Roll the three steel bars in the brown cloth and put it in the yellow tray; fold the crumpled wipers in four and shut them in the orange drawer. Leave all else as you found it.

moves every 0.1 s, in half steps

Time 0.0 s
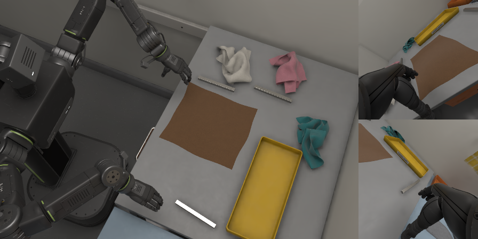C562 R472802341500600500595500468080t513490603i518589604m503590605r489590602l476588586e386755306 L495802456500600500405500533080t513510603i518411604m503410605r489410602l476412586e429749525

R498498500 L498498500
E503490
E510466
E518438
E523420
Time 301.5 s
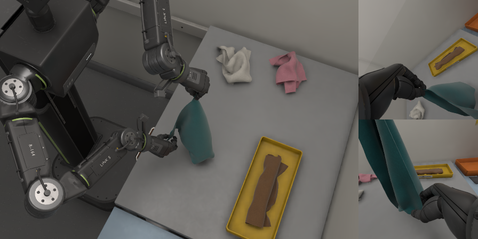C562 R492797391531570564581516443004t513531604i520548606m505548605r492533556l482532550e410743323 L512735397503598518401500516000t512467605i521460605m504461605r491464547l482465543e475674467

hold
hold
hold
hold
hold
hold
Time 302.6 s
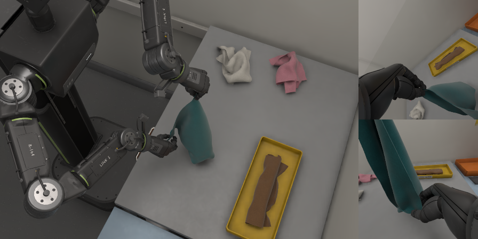C562 R492797390531570564581516443004t513531604i520548606m505548605r492533556l482532550e410742322 L512735397503598518401500516000t512467605i521460605m504461605r491464547l482465543e475674467

R501494502
hold
hold
R499498502
hold
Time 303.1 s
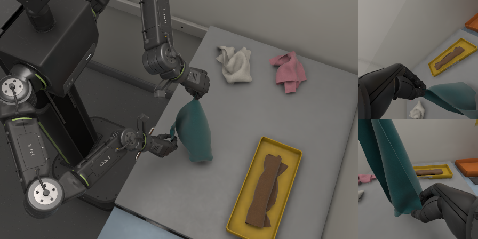C562 R492796390531570564581516443004t513531604i520548606m505548605r492533556l482532550e410742322 L512735397503598518401500516000t512467605i521460605m504461605r491464547l482465543e475674467

hold
hold
Rt500504500i500494500m500495500
hold
Rt500505500i499493499m500495500
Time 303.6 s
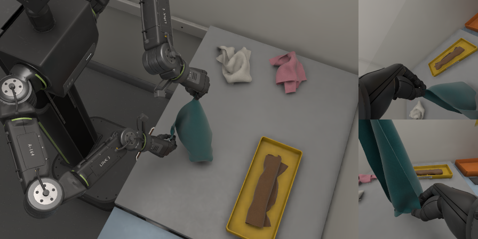C562 R492796390531570564581516443000t512532605i521544606m505545606r492533556l482532550e410742322 L512735397503598518401500516000t512467605i521460605m504461605r491464547l482465543e475674467

Rt500505500i499493498m500494499
Rt500507500m500493499
Rt501506498m500496498
Rt501513495i498493497m499493496r500501498l500501499
Rt501518495i497493497m499490495r500500497l500500498
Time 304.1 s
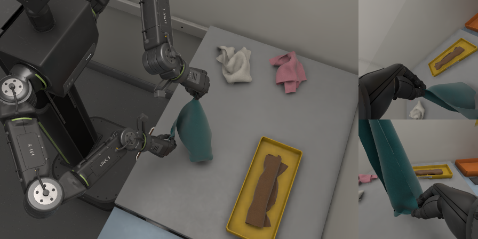C562 R492796390531570564581516443000t512531606i521540605m506543606r492534555l482533550e410742322 L512735397503598518401500516000t512467605i521460605m504461605r491464547l482465543e475674467

hold
Rr500500498l501500498
Rr500500498l501500498
Rr500500498
Rr500500498l500500498
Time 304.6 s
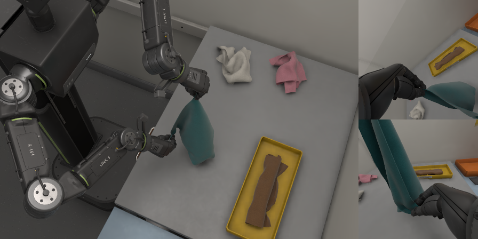C562 R492796390531570564581516443000t512532606i521541605m508544607r492533552l483533547e410742322 L512735397503598518401500516000t512467605i521460605m504461605r491464547l482465543e475674467

Rr500500498l500500498
Rr500500498
Rr500500498l500500498
Rr500501498
Rl500501499
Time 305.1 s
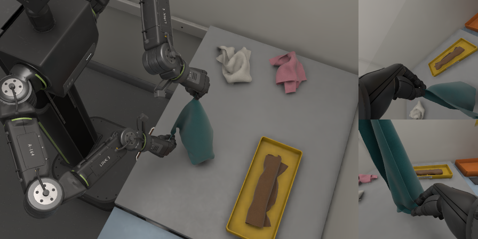C562 R492796390531570564581516443000t512532606i521541605m508544607r492534549l482533544e410742322 L512735397503598518401500516000t512467605i521460605m504461605r491464547l482465543e475674467

Rl500501499
Rr499501499
Rl500501499
hold
Rr500501499
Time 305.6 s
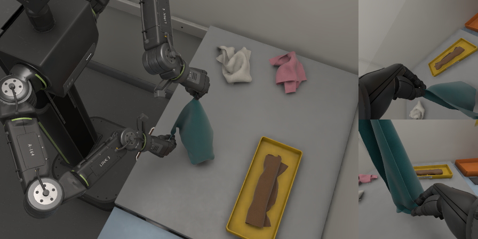C562 R492796390531570564581516443000t512532606i521541605m508544607r491535548l482534543e410742322 L512735397503598518401500516000t512467605i521460605m504461605r491464547l482465543e475674467

Rl500501500
Rr500501499
hold
hold
hold
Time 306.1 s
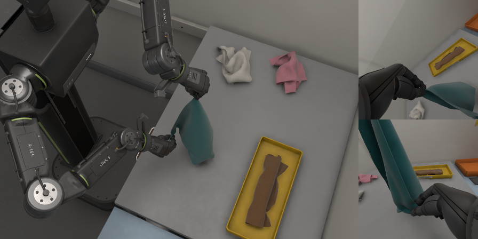C562 R492796390531570564581516443000t512532606i521541605m508544607r491536547l482535543e410742322 L512735397503598518401500516000t512467605i521460605m504461605r491464547l482465543e475674467

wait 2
R498490499495498504500 L499500511500502500500
R496480493488494508500 L500504521501506502500
R492464486479488512500 L499508534501512502500
R490452480469484515500e514418498 L500510546501516504500
R487442477464482519500 L502514551502518506500
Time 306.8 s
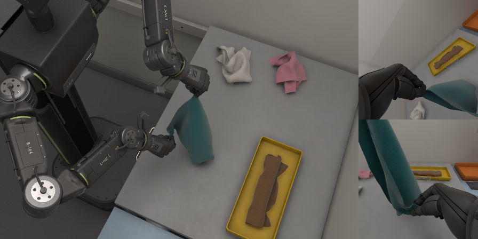C562 R491793388526575560582515445000t512532606i521541605m508543607r491536547l482535543e411735322 L512736400503598518402499519000t512467605i521460605m504461605r491464547l482465543e476674471

R487438475462482519500 L501514554502520506500
R487438475462482521500 L501516554502520506500
R487438477462480521500 L499516554504520505500
R488436480460480522500 L499518554504520505500
R489434482460480522500e517418522 L496520553504520505500e511506555
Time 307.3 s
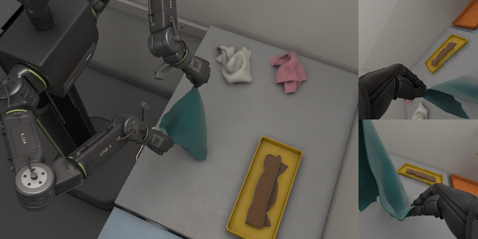C562 R488781382508591540587513453000t512532606i521541605m508543607r491536547l482535543e413719323 L513740411502598520406495533000t512467605i521460605m504461605r491464547l482465543e480675483

R488434487460480522500 L494522554504520505500e509506554
R489434489460480520500 L492524554504520505500
R490432493459480518500 L492524554504518505500
R491432496459480516500 L490526553504518505500
R494432500461480515500 L487528551504518505500
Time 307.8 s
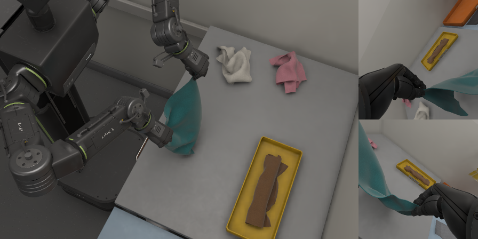C562 R486770379493598517591513461000t512532606i521541605m508543607r491536547l482535543e416705328 L512744420501598521411492544000t512467605i521460605m504461605r491464547l482465543e481676494

R494432502461480515500t502516495e521426546 L487530551505520505500e516526556
R494432502461482515500e518416555 L486530552505520505500e521536559
R492432502461482515500e512410563 L487530551505520505500e520538557
R492442502465484514500e508422558 L488526545503516503500
R494454502472486510500e505440548 L489520536503512503500
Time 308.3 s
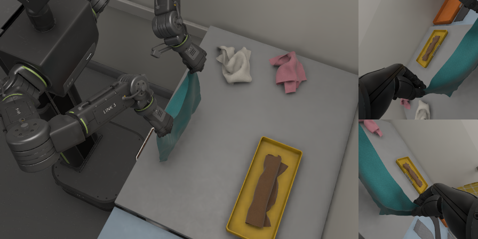C562 R484756378482598487594513470000t511532606i521541605m508543607r491536547l482535543e418689338 L510751431501597524418487556000t512467605i521461605m504461605r491464547l482465543e484682506

R496470499481492507500e503462532 L491512521
hold
hold
hold
hold
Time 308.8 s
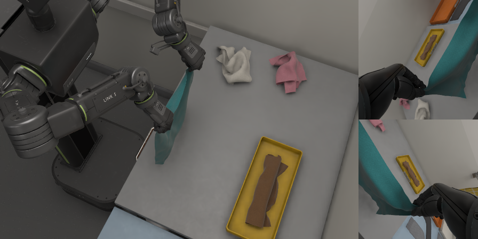C562 R484752378480595478595514472000t511532606i521541605m508543607r491536547l482535543e419684342 L509752433501597525420486558000t512467605i521461605m504461605r491464547l482465543e484683508

hold
hold
hold
R498500499
hold
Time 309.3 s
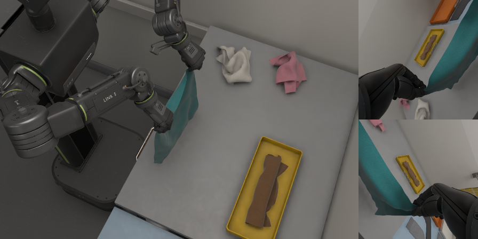C562 R484752378480595478595514472000t511532606i521541605m508543607r491536547l482535543e419684342 L509752433501597525420486558000t512467605i521461605m504461605r491464547l482465543e484683508

hold
hold
hold
hold
hold
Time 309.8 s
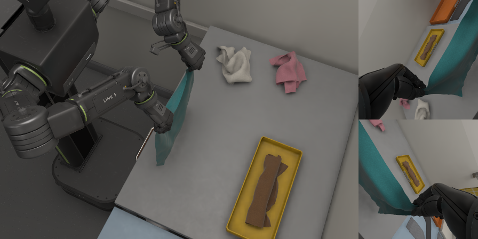C562 R484752377480595478595514472000t511532606i521541605m508543607r491536547l482535543e419684342 L509752433501597525420486558000t512467605i521461605m504461605r491464547l482465543e484683508

hold
hold
hold
hold
hold
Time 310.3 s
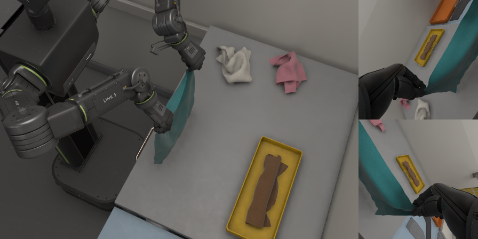C562 R484752377480595478595514472000t511532606i521541605m508543607r491536547l482535543e419684342 L509752433501597525420486558000t512467605i521461605m504461605r491464547l482465543e484683508

hold
hold
hold
hold
hold
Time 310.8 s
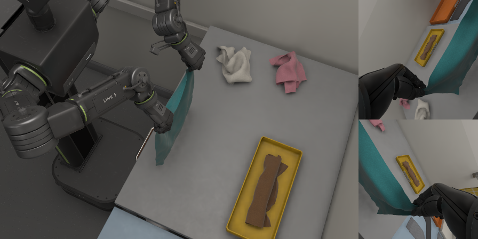C562 R484752377480595478595514472000t511532606i521541605m508543607r491536547l482535543e419684342 L509752433501597525420486558000t512467605i521461605m504461605r491464547l482465543e484683508

hold
hold
hold
hold
hold
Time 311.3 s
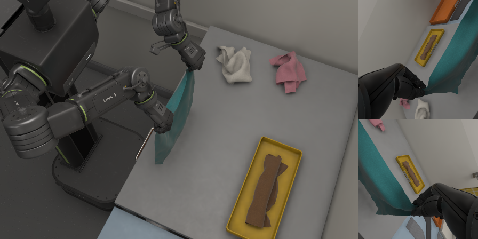C562 R484752377480595478595514472000t511532606i521541605m508543607r491536547l482535543e419684342 L509752433501597525420486558000t512467605i521461605m504461605r491464547l482465543e484683508

hold
hold
hold
hold
hold
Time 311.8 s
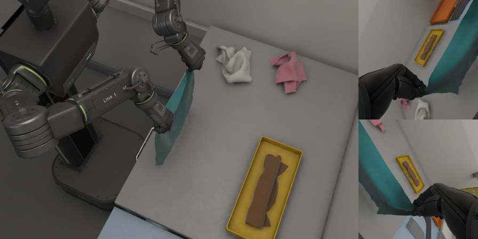C562 R484752377480595478595514472000t511532606i521541605m508543607r491536547l482535543e419684342 L509752433501597525420486558000t512467605i521461605m504461605r491464547l482465543e484683508

hold
hold
hold
hold
B494500500
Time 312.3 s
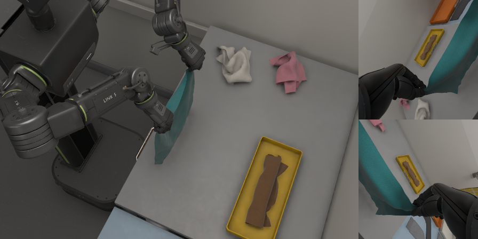C562 R484752377480595478595514472000t511532606i521541605m508543607r491536547l482535543e419684342 L509752433501597525420486558000t512467605i521461605m504461605r491464547l482465543e484683508

B480500501
L494496502 B466500501
B459500501
B462500501
B475500501
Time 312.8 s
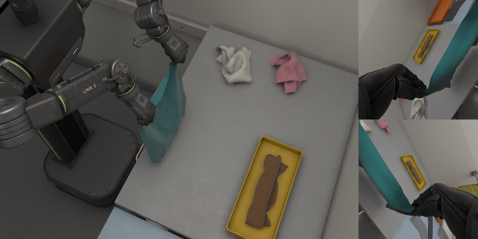C562 R469751385480596478595513473000t511532606i521541605m508543607r491536547l482535543e404684349 L494751441502597525420487558000t512467605i521461605m504461605r491464547l482465543e470683515

R510506493
hold
hold
hold
hold
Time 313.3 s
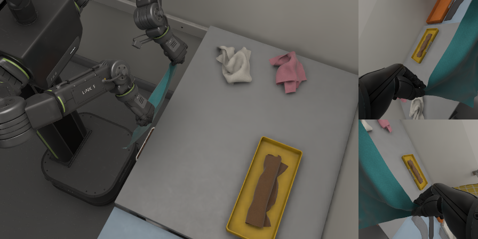C562 R470753384479595479595515473000t511532606i521541605m508543607r491536547l482535543e403685349 L495753440500597525420485558000t512467605i521461605m504461605r491464547l482465543e468683516

hold
hold
hold
hold
hold
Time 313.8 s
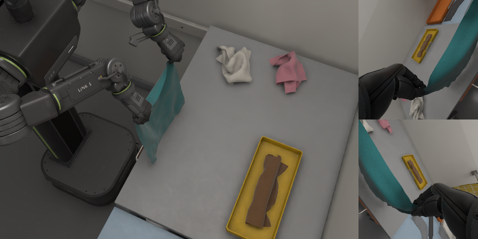C562 R468753385479595478595514473000t511532606i521541605m508543607r491536547l482535543e403685349 L493752441501597525420486558000t512467605i521461605m504461605r491464547l482465543e468683516

hold
hold
hold
hold
hold
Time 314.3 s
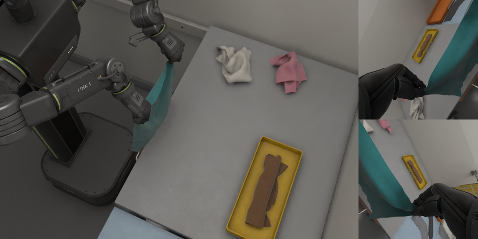C562 R468752385480595478595514473000t511532606i521541605m508543607r491536547l482535543e403684349 L493752441501597525420486558000t512467605i521461605m504461605r491464547l482465543e468683516

hold
R498504499 L498504501
R497510497e501496504 L498510501
R496520493e502500501 L499522498e517520495
R499530488e504504499 L503530497e526532497
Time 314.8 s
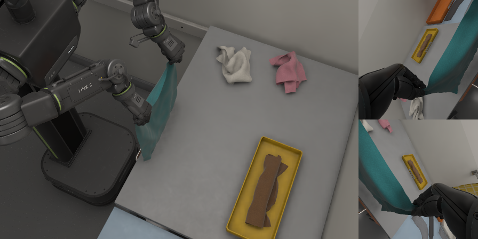C562 R468753385480595478595514473000t511532606i521541605m508543607r491536547l482535543e403684350 L493753441501597525420486558000t512467605i521461605m504461605r491464547l482465543e469684516

R502536485 L507536496
R506540484 L513540494
R510538485499502498500 L516538491498502499500
R515536486501502496500 L518538491497502497500
R521536486 L522536490e522532490
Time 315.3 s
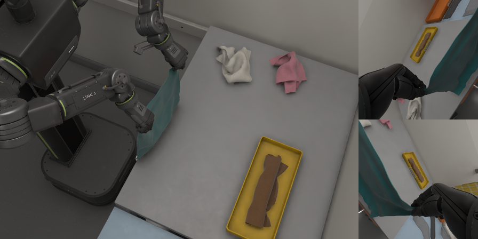C562 R470761381480596479595514472000t511532606i521541605m508543607r491536547l482535543e405687349 L496761439502597525420486559000t512467605i521461605m504461605r491464547l482465543e473689514

R525536485498500494500 L526536489496500495500e526542491
R529538484498500494500 L530536488496500495500
R533536483 L534536487496500495500
R533536485498500494500 L534538487496500495500
R533536483498500494500 L534536487
